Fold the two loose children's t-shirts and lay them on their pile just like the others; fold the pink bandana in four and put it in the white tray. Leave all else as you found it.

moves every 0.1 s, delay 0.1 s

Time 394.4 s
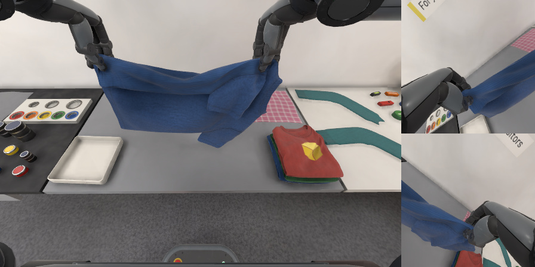C550 R533540331500600499500501600000t517544621i525559624m506557624r487552621e609499256 L445540331500600499500499400000t517456620i525440624m506443624r487447621e378536264 E500550

hold
hold
hold
hold
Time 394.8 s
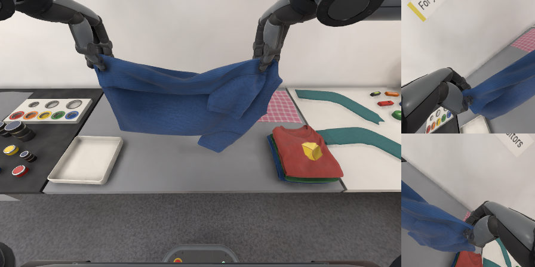C550 R533540331500600499500501600000t517544621i525559624m506557624r487552621e609499256 L445540331500600499500499400000t517456620i525440624m506443624r487447621e378536264 E500550

hold
hold
hold
hold
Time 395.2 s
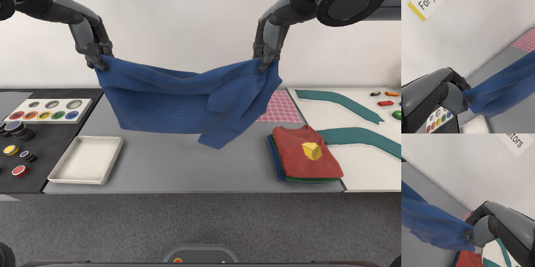C550 R533540331500600499500501600000t517544621i525559624m506557624r487552621e609499256 L445540331500600499500499400000t517456620i525440624m506443624r487447621e378536264 E500550

R501501496499500500500 L499501496499500500500
R501502492497500500500 L498502492497500500500
R502504488495500500500 L496504488495500500500
R503507486494500500500 L496507486493500500500
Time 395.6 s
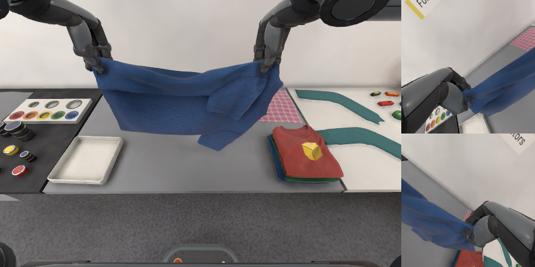C550 R533541329500600496500504600000t517544621i525559624m506557624r487552621e609499255 L445541329500600496500496400000t517456620i525440624m506443624r487447621e378536263 E500550

R502511487493500500500 L497512487493500500500
R501516490494500500500 L498516490494500500500
R501521493496500500500 L499521494
R501524497 L500524497
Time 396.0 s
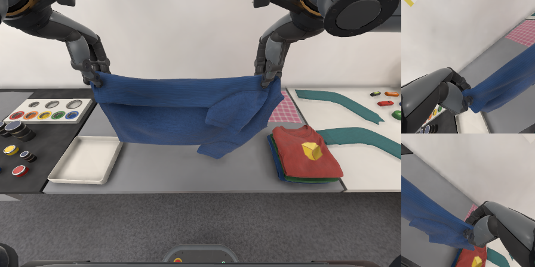C550 R534546324500599487500513599000t517544621i525558624m506557624r487552621e610500255 L443547324500599487500487401000t517456620i525440624m506443624r487447621e376536259 E500550

R500524502499500500500 L500524502499500500500
R500522508498500500500 L500522508498500500500
R500522514e495498510 L500521514497500500500
R500522517498500500500 L499521517
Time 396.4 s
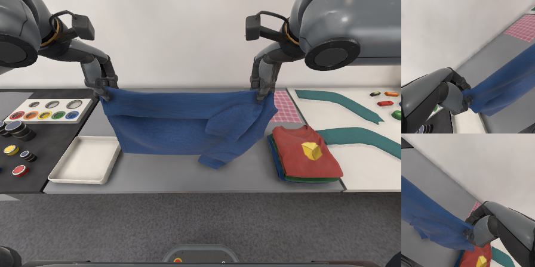C550 R534557326500599484500516599000t517544621i525558624m506557624r487552621e610502257 L444557326500599484500484401000t517456620i525440624m506443624r487447621e375538257 E500550

R500520517 L500520517499500500500
R501519515499500500500 L500519516499500500500
R501519515 L500518515
R501518516 L500518515
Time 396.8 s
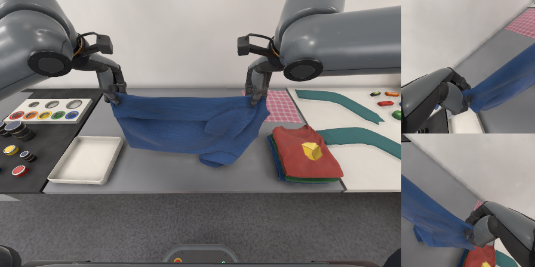C550 R534565333500598482500518598000t517544621i525558624m506557624r487552621e608502262 L444566333500598482500482402000t517456620i525440624m506443624r487447621e376543261 E500550

R500518516 L500519516500500500500
R500518516500500500500 L500518517
R500518517 L500518517
R500517517e491501513 L500517517499500500500
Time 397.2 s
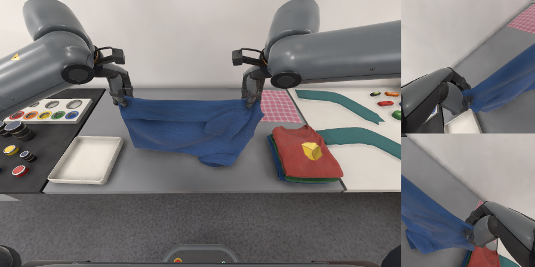C550 R534574340500598481500519598000t517544621i525558624m506557624r487552621e606503268 L444574340500598482500482402000t517456620i525440624m506443624r487447621e378548265 E500550

R500517517500500500500e491501513 L500517518
R500517518e492503514 L500517518
R500517518e492504514 L500517518
R500517518500500500500 L500517518500500500500
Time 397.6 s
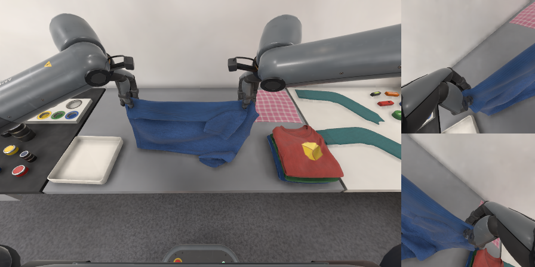C550 R534581348500598481500519598000t517544621i525558624m506557624r487552621e602504275 L444582348500598480500480402000t517456620i525440624m506443624r487447621e380553270 E500550

R500517518 L500516518
R501517518499500500500 L499516518500500500500
R501516518 L499517518
R500515518 L500516519500500500500
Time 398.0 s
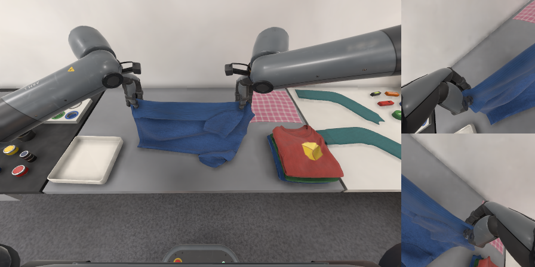C550 R534589356500598479500521598000t517544621i525558624m506557624r487552621e598506281 L443589356500598480500480402000t517456620i525440624m506443624r487447621e383557274 E500550

R500516518 L500516519
R500516518500500500500 L500516518499500500500
R500516519499500501500 L500516518
R500516519e487507514 L500516519499500500500
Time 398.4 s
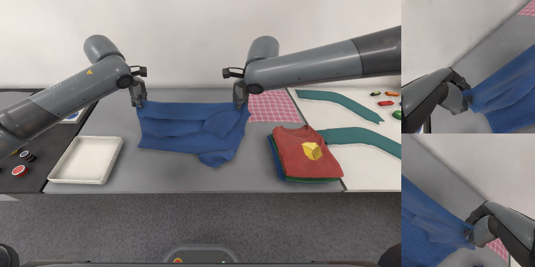C550 R534596364500598479500521598000t517544621i525558624m506557624r487552621e594510287 L443596364500598478500478402000t517456620i525440624m506443624r487447621e387561279 E500550

R500516518499500500500 L500515519499500500500
R500515518499500500500 L500515519499500500500
R500515519498500500500 L500516519499500500500
R500515520 L500515519498500500500
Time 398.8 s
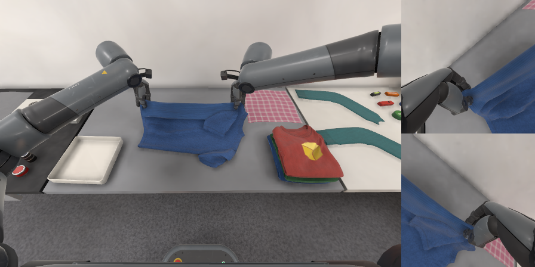C550 R534603372500597476500524597000t517544621i525558624m506557624r487552621e588514294 L443603372500597476500476403000t517456620i525440624m506443624r487447621e393564284 E500550

R500515519499500500500 L500515519
R500515519499500500500 L500515519499500500500
R500514520499500500500 L500515519499500500500
R500514520499500500500 L500514520499500500500
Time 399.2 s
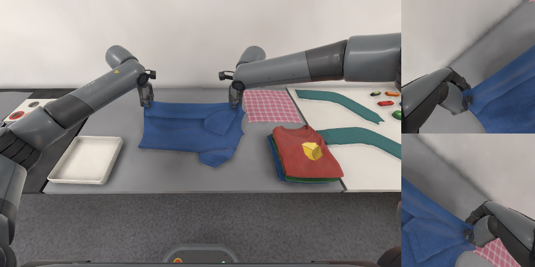C550 R534609381500597474500526597000t517544621i525558624m506557624r487552621e583521299 L443610381500596474500474404000t517456620i525440624m506443624r487447621e399566289 E500550

R500514520499500500500 L500514520499500500500
R500514520498500500500 L500515520499500500500
R500514520 L500514520499500500500
R499514519499500500500 L500514520498500500500
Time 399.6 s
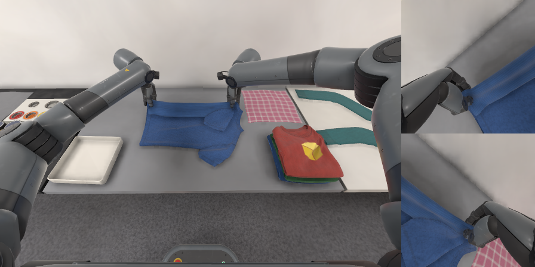C550 R534616390500596471500529596000t517544621i525558624m506557624r487552621e576530304 L443617390500596471500471404000t517456620i525440624m506443624r487447621e407567295 E500550

R499512517 L500512518
R500510515499500500500 L500510514
R500507511 L500507510500500501500
R500504507 L500504507
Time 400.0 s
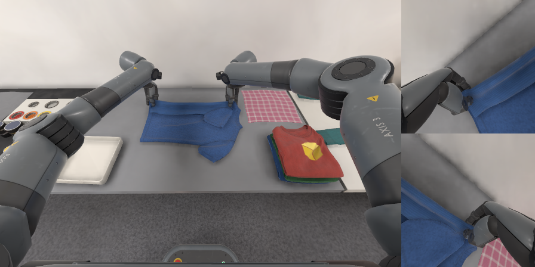C550 R534621397500595469500531595000t517544621i525558624m506557624r487552621e567539308 L443622397500595469500469405000t517456620i525440624m506443624r487447621e418566300 E500550

R500501504 L500502504500500500500
hold
hold
hold
hold
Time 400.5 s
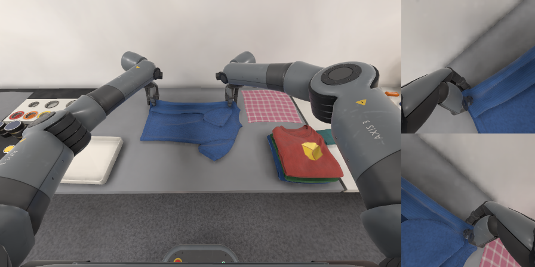C550 R534622398500595469500531595000t517544621i525558624m506557624r487552621e564542308 L443622398500595469500469405000t517456620i525440624m506443624r487447621e421565302 E500550

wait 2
R500502500 L500502500
R500504501t504523488i498481493m500491496 L500504501t503477489i498520493m500508497
R500505503t502516493i499486495m500494497r500501500 L500506503t502484494i499515495m500505498r500499500
R499504504t501501499i500495498m500499499r500505500 L500506504t501499500i500506498m500500499r500495500
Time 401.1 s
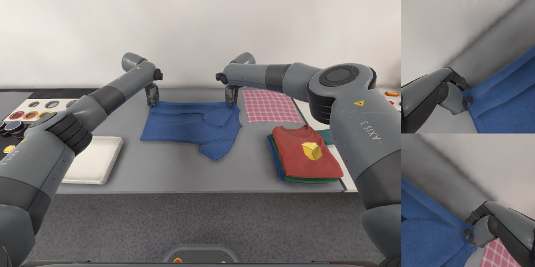C550 R534623399500595469500531595000t517544621i525558625m506557624r487553621e564543308 L443624399500595469500469405000t517456621i525440625m506443624r487447621e422566302 E500550

R499502504501500499500t500489502i500503500m500505500r499508499 L500503503501500500500t500511502i500498499m500495500r499492500
R500500503502500499500i500501500m500503500r499506500 L500500503502500500500t500510502i500500499m500497500r499494500
R500499502503499500500t500484502i501508500m500508500r499509500e499496500 L500499503503500500500t500516502i501494500m500491501r499492500e499500500
R500499503t500493501i500504500m500503500r500504500 L500499503503500500500t500508502i500497501m500496501r500496500e496499499
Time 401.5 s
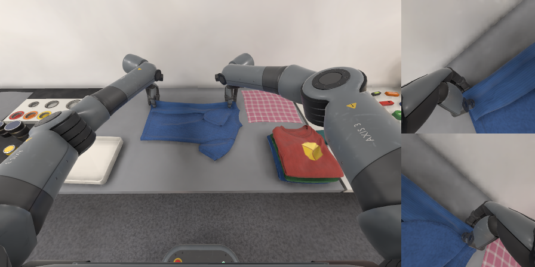C550 R534624400500596471500529596009t517535623i525560625m506560624r486560621e562545309 L443625400500596471500471404009t517465623i525440624m506440624r486440621e424566303 E500550

R500499504502500500500t500492500i501508500m500507500r499508500 L500499503t500508500i501493500m500493500r499493500
R500499503503500500500t500498500i500503500m500503500r500503500 L500499503502499500500t500501500i500498500m500498500r500497500
R500498504503500500500t500494500i501507500m500507500r499507500 L500498504503500500500t500505500i501493500m500494500r499493500
R500498504503500500500t500498500i500502500m500503500r500503500 L500497504503500500500t500501500i500498500m500498500r500498500
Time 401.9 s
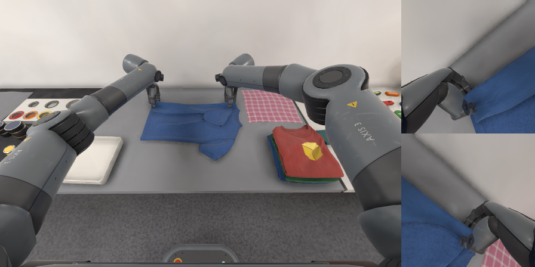C550 R534624402501597475500525597024t517527623i525567624m506567624r486567621e562544308 L443625402500597474501474403023t517473624i525434624m506433624r486433621e423565302 E500550

R499497504503500500500t500493500i501506500m500507500r499507500 L499496505503500500500t500507500i501493500m500493500r499493500
R500494505504500500500t500497500i500502500m500502500r500502500 L500495506504500500500t500502500i500499500m500499500r500499500
R501487506505500500500t500492500i501507500m500507500r499507500 L500488507506500500500t500507500i501494500m500494500r499494500
R501479506506500500500t500497500i500502500m500502500r500502500 L500480507507500500500t500502500i500498500m500499500r500499500
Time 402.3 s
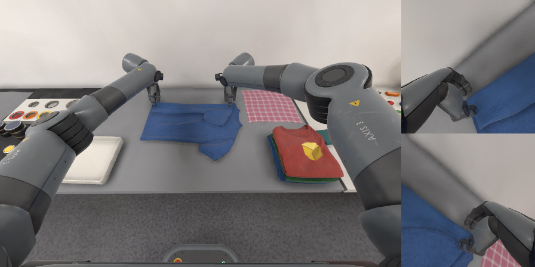C550 R534622404501598479500521598034t517522623i526572624m506572624r485572621e563543308 L443623404500598479500479402033t517478624i526428625m506428625r485428621e423565302 E500550

R500474500507500500500t500495500i501505500m500505500r500505500 L500475501507500500500t500507500i501493500m500493500r499494500
R499473491508500500500t500498500i500502500m500502500r500502500e522466492 L500473491507500500500t500501500i500499500m500499500r500499500
R497472477508500500500t500497500i500503500m500503500r500503500e528458486 L499472478507500500500t500505500i500495500m500495500r500495500
R495473465507500500500i500502500m500502500r500502500e531458481 L499472468507500500500t500502500i500499500m500499500r500498500
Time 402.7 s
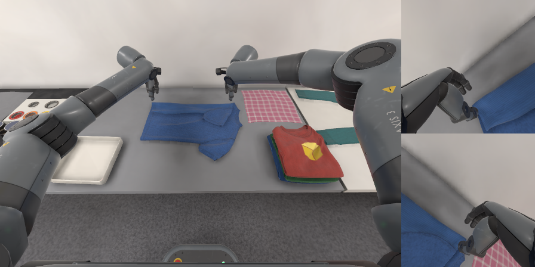C550 R534611403501600491500509600044t517517623i526577625m506577624r485577621e569533306 L443612403500600491500491400042t517483624i526424625m506424625r485424621e415565299 E500550

R494480458506501501500t500498500r500502500e529466480 L499479464507500500500t500504500i500497500m500497500r500496500
R493489457505501501500e525475481 L500488464505500500500i500498500m500498500
R490497456502502500500 L500496465
R488502455500503500500 L500500466500500499500
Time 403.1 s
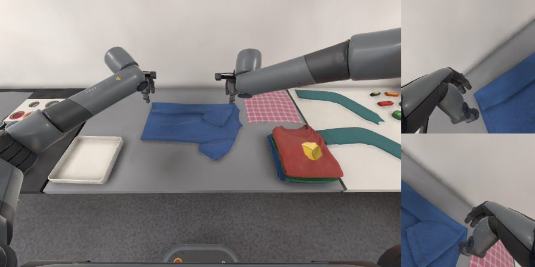C550 R531603386500600500501500600047t517515623i526578625m506579624r485579621e582517298 L443604389499600500500500400049t517486624i526421625m506421625r484420621e398566288 E500550

R485503452500503500500 L499503465
R484503450499503500500e509492491 L499503464e480496477
R483503450499503500500e505492493 L500503464
R483504450499503500500e503494495 L500503465
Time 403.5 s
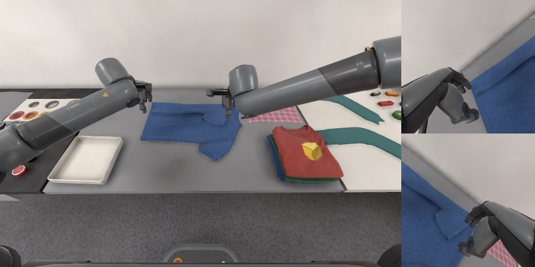C550 R524604365500600501506499600048t517515623i526578625m506579624r485579621e588514293 L443605373500600501500501400050t517487624i527420625m506420625r484420621e388566278 E500550

R485504452499503500500e501496497 L499504467
R487504455499503500500e499498499 L499505469
R488507457499503500500e498500501 L500508471
R490511460500502500500e496503504 L500510473
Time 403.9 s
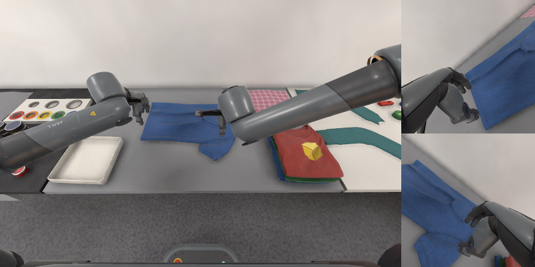C550 R518605344500600500510500599048t517515623i526578625m506579624r485579621e589512292 L443607359500600500500500400050t517487624i527420625m506420625r484420621e381564268 E500550

R491515463500502500500e494506507 L500514475
R492517466e492508509 L500517477
R494516473499501500500e492508508 L500516482
R496512481 L500512488
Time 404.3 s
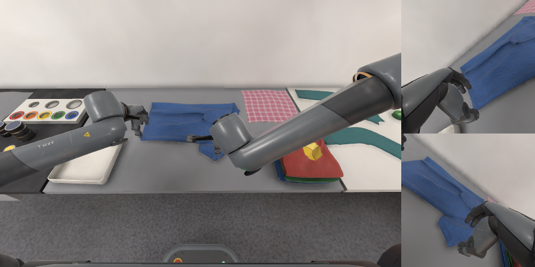C550 R514612328500600500513500599048t517515623i526578625m506579624r485579621e587514294 L443613348500600500501500400050t517487624i527420625m506420625r484420621e378563260 E500550

R498506491 L501506494
R500502497
L500500500
hold
Rt500501500r500499500 Lt500499500r500502500
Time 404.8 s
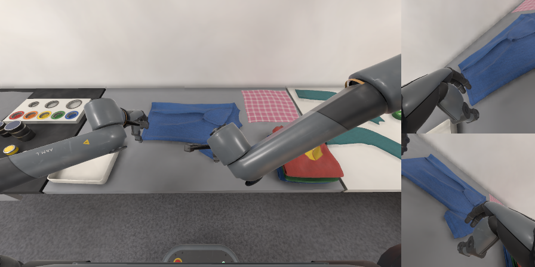C550 R513614325500600500513500599048t517515623i526578625m506579624r485579621e585516296 L443615346500600500500500400050t517487624i527420625m506420625r484420621e377564258 E500550

R499503501i500499500m500499500 L500503501t500495500i500502500m500502500
R499507501t500503500i500498500m500498500r500497500 L500507502t500497500
R498511502t500504500m500499500r500497500 L499512503500500501500t500495500i500503500r500503500
R497513502t501514498i499493499m500497499r500496500 L499514504t501485497i499509499m500505499r500504500
R497511502500501500500t500502500i500497500m500496500 L499512504t500497500i500504500m500504500
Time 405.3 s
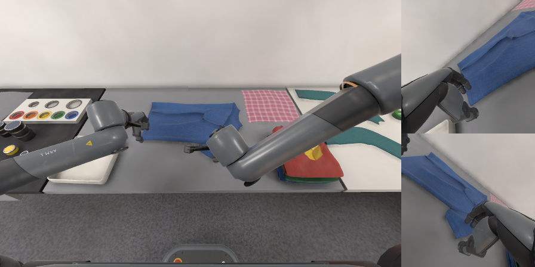C550 R513617325500600500513500599044t517517623i526577625m506578624r485577621e584518297 L442618347500600500500500400044t517483624i526422625m506422625r485422621e377566258 E500550

R498508501t501509499i500494500m500496500 L499508503t501490498i500506499m500505499
R499504501t499495501i500501501m500499501 L500504501t499506501i500499500m500501500r500501500
hold
hold
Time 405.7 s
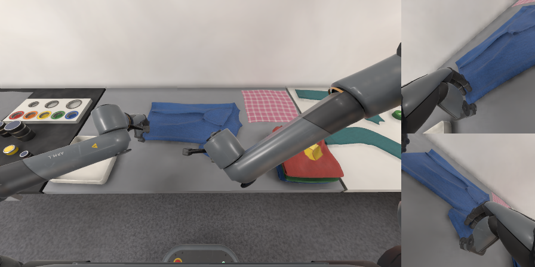C550 R512621326500600500514500599032t517525623i526572625m506574624r485574621e583521299 L442622348499600500500500400030t518474623i526429624m506427624r485425621e378568258 E500550

hold
R500501500 L500501500t500501500
R500504500 L500505500
R500508499 L500509500
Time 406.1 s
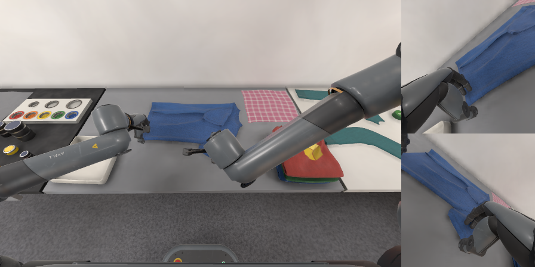C550 R512621326500600500514500599038t517520623i526574625m506575625r485574621e583521299 L442622348499600500500500400037t516480623i526427624m506426624r485425621e378568258 E500550

R500510499 L500510500
R500510500 L500511499
R500510500 L500511500
R500510500 L500510500
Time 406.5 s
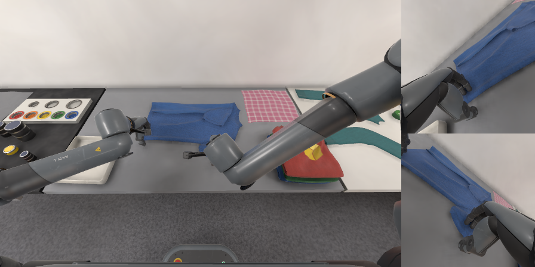C550 R512625326500600500514500599038t517520623i526574625m506575625r485574621e582524301 L442627348499600500500500400037t516481623i526427624m506426624r485425621e379570258 E500550

R500507500 L500508499i500499501
R500506500t500502500i500498500m500497500r500497500 L500507499t500497500i500500501m500501501r500503500
R500505501t500504500i500497500m500499500r501494500 L500506501t501496499m500500501r500506500
R500504502t501512498i499493499m500497499 L500506502t501486498i500506499m500503500
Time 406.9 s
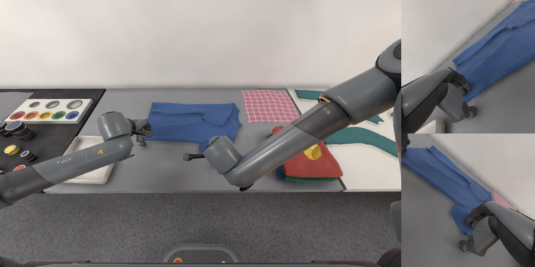C550 R512627327500600501514499599038t517520623i526573625m506574625r485574621e581526302 L442628349499600501500501400036t516480623i526427624m506426624r485426621e379571259 E500550

R501504502t502523494i499487497m500494498r500495500 L500506502t502476494i499512497m500507498r500504500
R501504502t502524493i499485496m500492498r500497500 L500505502t502475493i499513497m500507498r500503500
R501503502t499494502i500501501m500500501 L499504501t499507502i500498501m500500501
Rt499490505i500502503m500499502r500496500 L499503501t499511505i500498503m500501502r500505500
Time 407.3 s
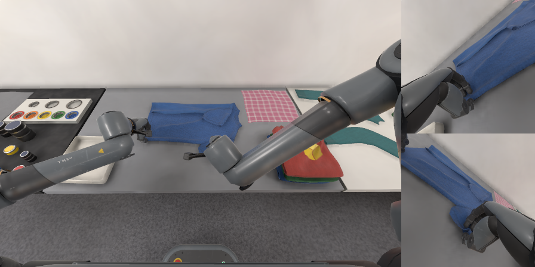C550 R512627327500600501514499599008t518540619i525562622m506567623r486567621e581526301 L442628349500600501500501400006t518459619i525438622m506433622r486432621e380572259 E500550

R500502501t499489505i500503503m500499502 L499503501m500501502
R501503503t500500501i500500501m500497501r500495500 L499505503t500501501i500500501m500502501r500505500
R501504504i500499500m500496500 L499505503t500498501i500502501m500504501
R501504504t500505500i500497501m500496501r500495500 L499505503t500495500i500503501m500504501r500505500
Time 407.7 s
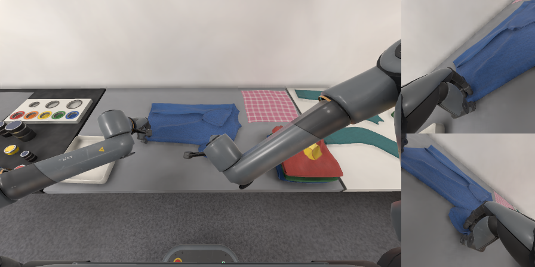C550 R512627328500600500514500599016t517530624i525561624m506565624r486563621e581526302 L442628350500600501500501400016t517470624i525439624m506435624r486437621e380572260 E500550

R501504504t500505500m500496501 L499505503m500504501
R501503504t500505500i500497501m500496501r500495500 L499505503t500494499i500504500m500505500r500505500
R501503503t500505500i500496500m500495500r500495500 L499505502t500495500i500504500m500505500r500505500
Rt500505500i500496500m500495500r500495500 L499505502t500496500i500504500m500505500r500505500
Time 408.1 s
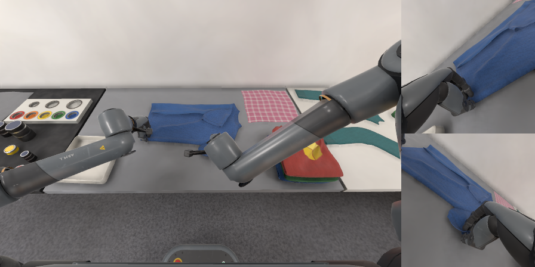C550 R512627329500600500514500599008t517534624i524556624m506560624r486559621e582526302 L442628351500600501500501400008t517466624i524443624m506440625r486441621e380572260 E500550

R500504501t500505500i500496500m500495500r500495500 Lt500496500i500503500m500504500r501506500
Rt500506499i500496500m500495500r500495500 Lt500495499i500504500m500505500r501506500
R501503500t500507499i500496500m500495500r500494500 Lt500494499i500504500m500504500r501506500
Ri500496499m500495500 Li500505499m500505500
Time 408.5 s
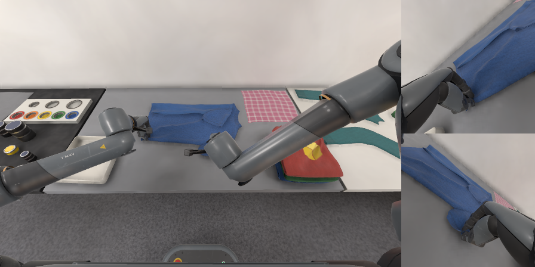C550 R512626330500600500514500599000t516537624i524552625m506554625r487552621e582526302 L442628352500600501500501400000t517462624i524447625m506446624r487449621e380572261 E500550

Rt500503499m500495500 Lt500495500i500499500m500505500
R500504500t502516495i499492497m500496498 Lt501489496i500506498m500502499
Rt504529488i499485494m500493496 Lt503475489i499514494m500506496
Rt506540479i498478489m500490493 Lt505463481i498522490m500510494
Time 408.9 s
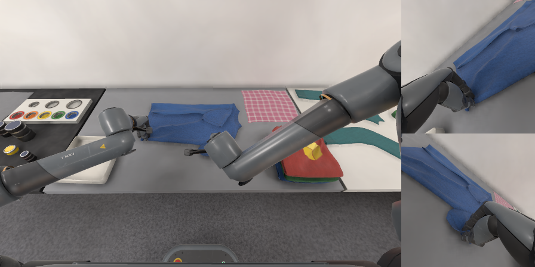C550 R512626330500600500514500599000t516537625i524551625m506550625r487548621e582525301 L442627352500600501500501400000t516461625i524449625m506450625r487453621e380572261 E500550

Rm500490494 Lt506465481i498521490m500511494
hold
Rt507537481
hold
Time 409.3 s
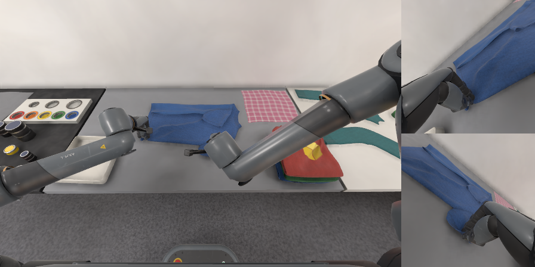C550 R512627330500600500514500599000t515540624i524548624m506553624r487548621e582526301 L442628352499600501500501400000t515457623i524452624m506449624r487453621e380572261 E500550

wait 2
R500499501 L499503500
R500495503499499500500 L499501500
R500490505498499500500 L499498501498500500500t507466482
R500485506498499500500 L500495501497501500500
R500483506498499500500 L500493502t507467482m500512494
